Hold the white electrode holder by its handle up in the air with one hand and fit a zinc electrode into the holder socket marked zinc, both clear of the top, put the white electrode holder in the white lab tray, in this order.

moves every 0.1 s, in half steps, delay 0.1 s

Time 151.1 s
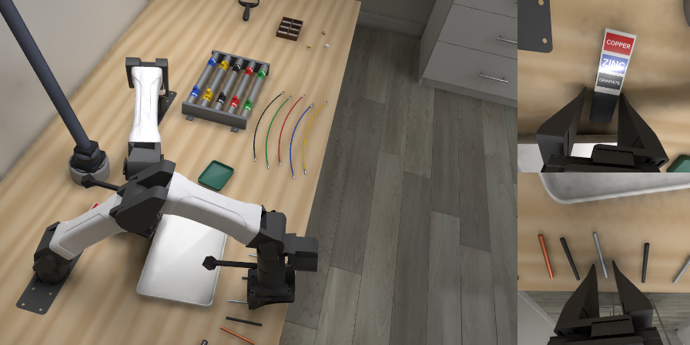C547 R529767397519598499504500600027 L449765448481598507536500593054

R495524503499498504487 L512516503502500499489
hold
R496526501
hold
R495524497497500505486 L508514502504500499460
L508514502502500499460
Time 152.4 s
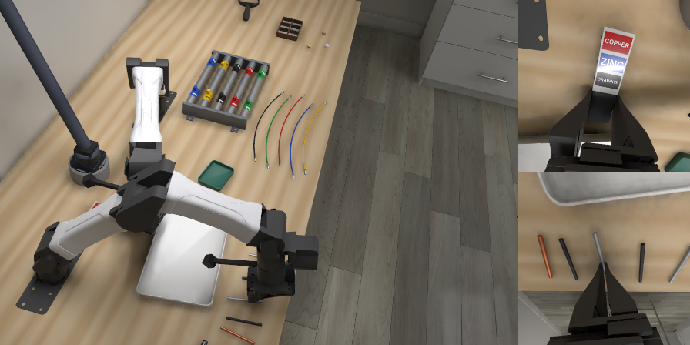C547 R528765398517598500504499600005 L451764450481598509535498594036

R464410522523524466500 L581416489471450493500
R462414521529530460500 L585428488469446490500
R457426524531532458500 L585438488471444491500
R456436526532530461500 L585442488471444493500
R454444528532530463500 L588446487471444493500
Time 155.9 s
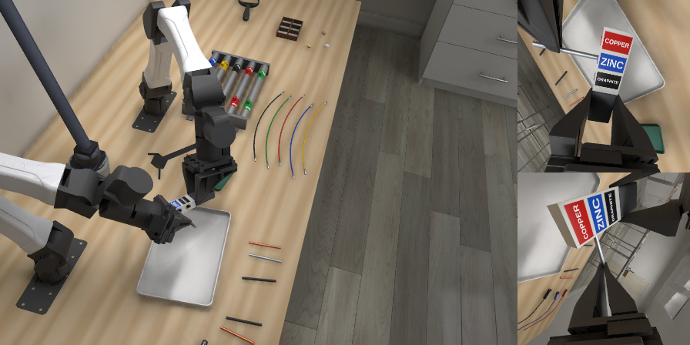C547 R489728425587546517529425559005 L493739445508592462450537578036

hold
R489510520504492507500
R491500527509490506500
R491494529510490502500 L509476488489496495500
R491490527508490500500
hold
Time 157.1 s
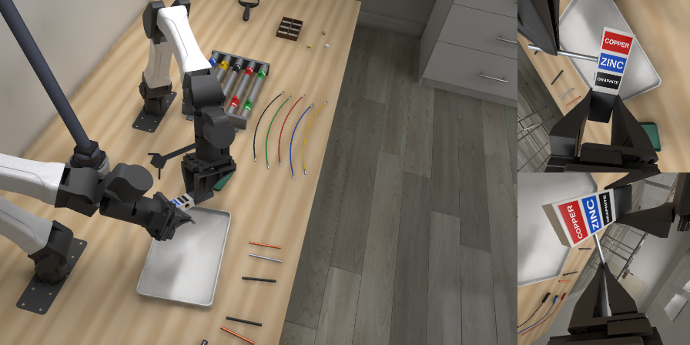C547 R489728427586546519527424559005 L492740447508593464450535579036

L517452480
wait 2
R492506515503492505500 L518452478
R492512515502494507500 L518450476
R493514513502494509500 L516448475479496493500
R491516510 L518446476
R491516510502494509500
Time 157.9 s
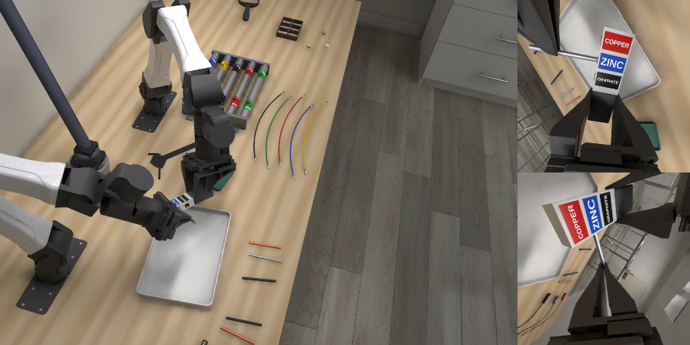C547 R489728428586547520528424559005 L492740447507593464450535579036

R491518512
R491518510503494511500
R491518510
hold
L517446473
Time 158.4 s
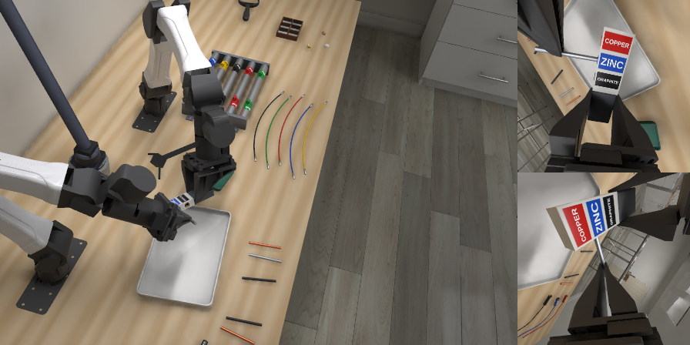C547 R489730428585548520529424559005 L492740447508593464450535579036

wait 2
R459538533508486518500 L546412439459488484500
R426562558515476531500 L573374405438480476500
R394586577518466544500 L599330376417472469500
R367610595520454559500 L621284353398466462500
R343626609525444572500 L639234337379462456500
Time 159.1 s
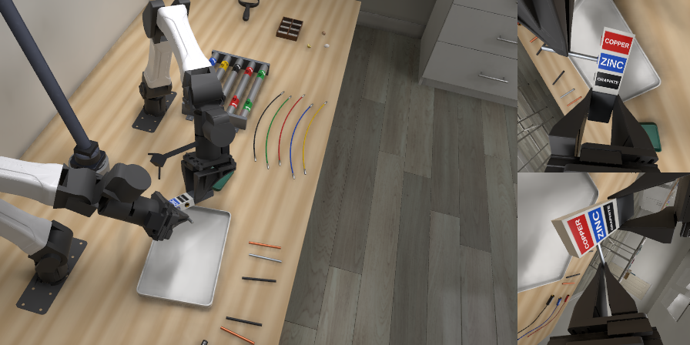C547 R487730430586547521529423557005 L493739446508592462449537578036

R327636616529434583500 L651192325364458450500
R323638617530432586500 L653184324360456449500
R328632612529432583500 L651190325362458449500
R347620600525440574500 L635226340377464455500
R372606586521448565500 L618268356395468459500
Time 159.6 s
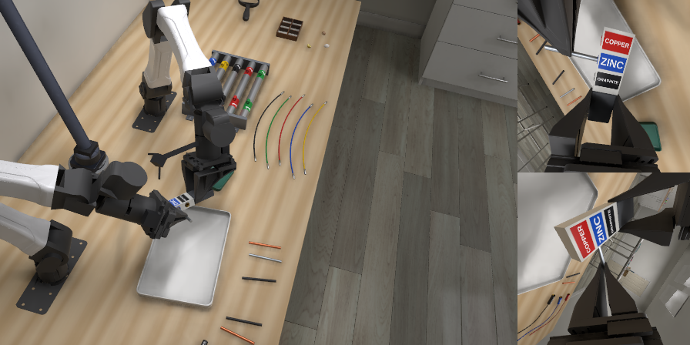C547 R486731431586547520529423556005 L493739446509592462448537577036

R395594573518456554500 L604310371412472466500
R417584560514464545500 L588348388427476472500
R435572546509472537500 L572378409442482477500
R454558534505480528500 L554406431457486483500
R472542522503488519500 L534434453472490489500
R489524510500498508500 L514460477485496494500
R505506495498506500500 L493482502498500500500
R517490482498512493500 L478498521509504504500
R517486480498512491500 L479502526511504507500
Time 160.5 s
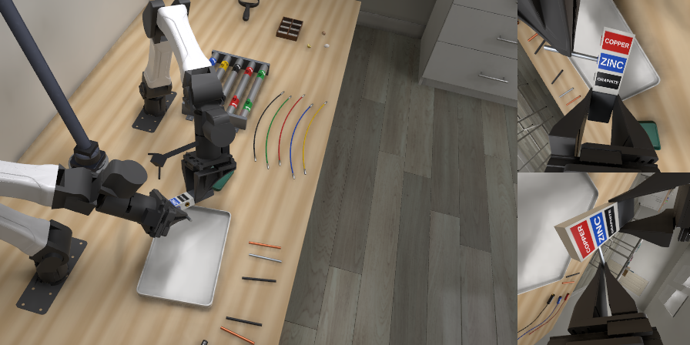C547 R487730430588545516529423557005 L491740448507593464451534580036

L477500525511504507500
hold
hold
R509492490499506496500 L489496512505502503500
R503496497500502498519 L496492501500500500500
R502496499500500498500 L496492499498500500500
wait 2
R499494496
R483486492
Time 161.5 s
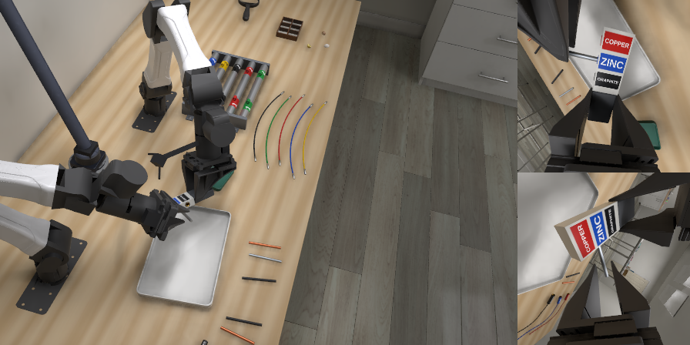C547 R487730430588545516529423557024 L491740448507593464451535580036

R469476484 L498496500500500500500
R479464462498498491500 L500516494508492508500
R501456438498496485500 L501540486516486518500
R516456426499494481500 L506556477521480522500
R524454421497494479500 L503560472521478524500
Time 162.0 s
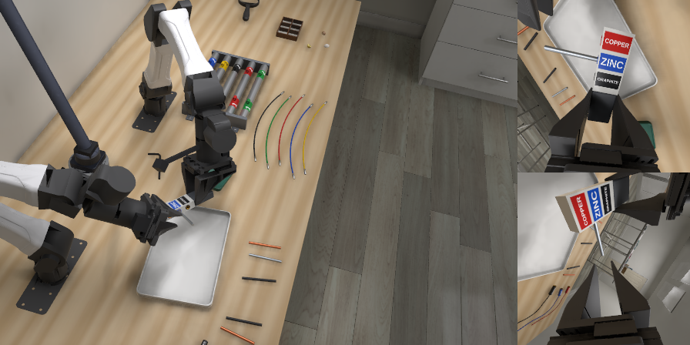C547 R484726424589543516527423557024 L491742448505595469447529580036

R527452418498494477500 L505560472520478526500
R526450414496496476500 L501562471518480525500
R522454411496496476500 L501558478514484520500
R516460418497496481500 L502546484507488514500
R510470443498496485500 L503538488
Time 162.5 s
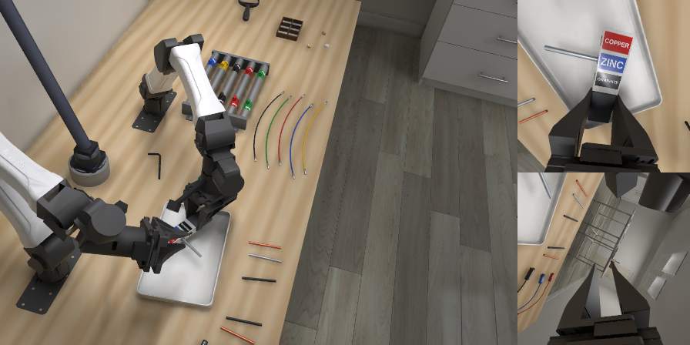C547 R489717402594527520511420559024 L492760443490599490431500572036

L503536488
L502536490
L503542497
L503540505
hold
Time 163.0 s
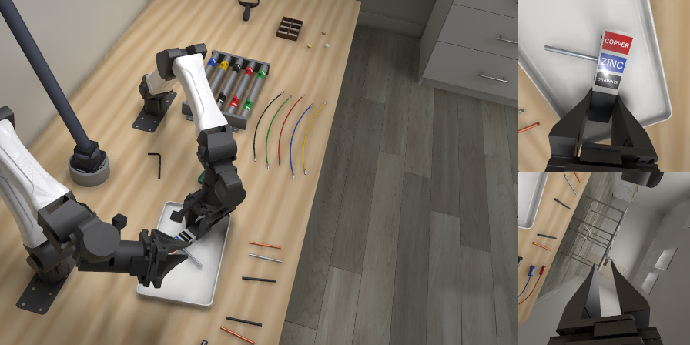C547 R490714396595522521506420560024 L492765441487598488429499571036

L504540507
hold
L504538507
L503526503502498500500
L503514503502500500519
L503514503
L504514501
L504512501500498500500
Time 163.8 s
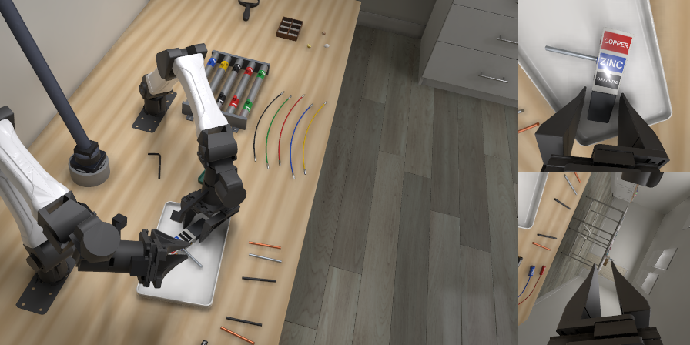C547 R490714396595522521506420560024 L492765441487598488430499571055

L504508501
L503488503
L505462503
L507434504
L512410501
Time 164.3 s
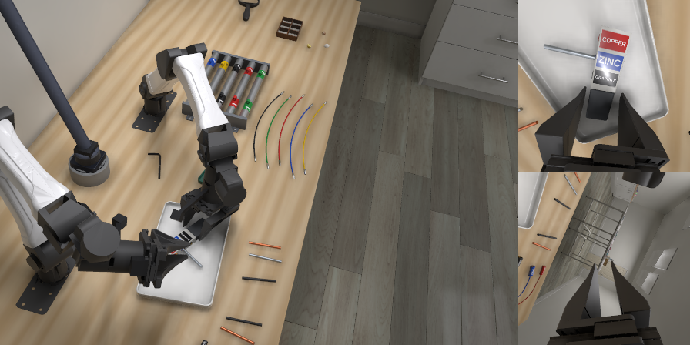C547 R490714396595522521506420560024 L492763442486598489429497571055

L514398503
L513396507
L509422506
L505452503
hold
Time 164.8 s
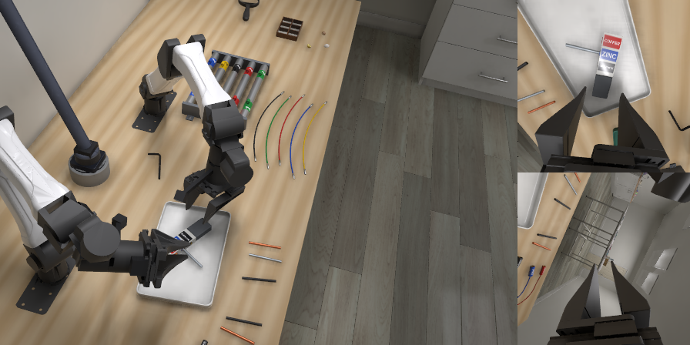C547 R490714396595522521506420560024 L494748443485598490429496570055

R503490497
hold
hold
hold
hold
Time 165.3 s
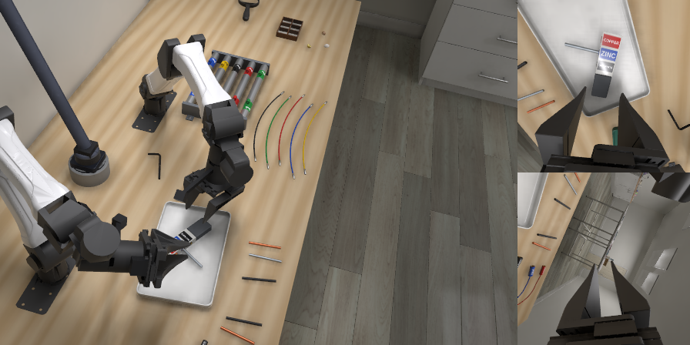C547 R490714396595522521506420560024 L494748443485598490429496570055

hold
hold
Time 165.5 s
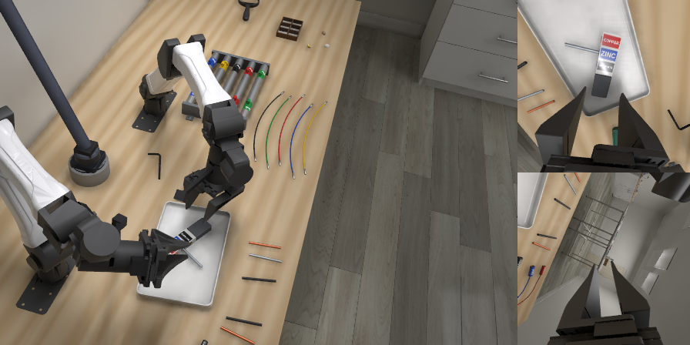C547 R490714396595522521506420560024 L494748443485598490429496570055

hold
hold
hold
hold
hold
hold
hold
hold
hold
hold
hold
hold
hold
R503490497
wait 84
L502474500
hold
hold
hold
hold
hold
hold
hold
hold
hold
hold
hold
hold
hold
hold
hold
hold
hold
hold
hold
hold
hold
L502478500
hold
hold
hold
hold
hold
hold
hold
hold
hold
hold
hold
hold
hold
hold
hold
hold
hold
hold
hold
hold
hold
hold
hold
hold
hold
hold
hold
hold
hold
hold
hold
hold
hold
done
